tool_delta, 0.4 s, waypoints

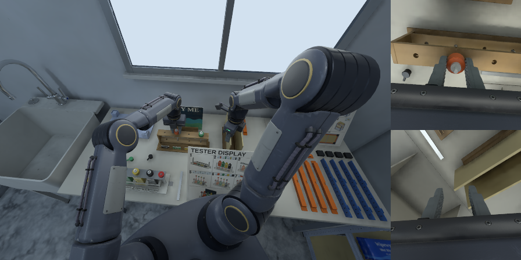R 166 586 417, 0 100 0, 58 0 82, 42. L -106 670 511, 0 100 0, 100 0 -9, 29. Base. Head -25 52. Camera 798, 0 79 61, 100 0 0

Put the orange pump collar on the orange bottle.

R500500500 L493492416500500490490 B500500500 E501500
